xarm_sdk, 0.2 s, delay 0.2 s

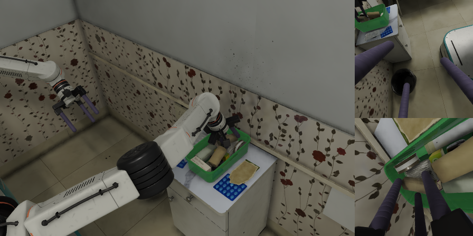R 855 -277 584, 45 -9 -89, -87 -27 -42, 52. L 502 172 669, 5 -75 -66, -100 -2 -4, 116. Camera 173 -813 1430, 48 60 -64, 72 -69 -10
right.set_servo_cartesian([855.5, -277.3, 584.3, -154.9, -11.4, -78.2])
right.set_gripper_position(381)
left.set_servo_cartesian([501.9, 171.6, 669.3, -176.4, -48.3, -91.3])
left.set_gripper_position(850)

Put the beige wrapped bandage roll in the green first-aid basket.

right.set_servo_cartesian([826.3, -273.2, 638.0, -154.8, -11.4, -78.2])
left.set_servo_cartesian([501.6, 171.5, 669.6, -176.4, -48.2, -91.3])
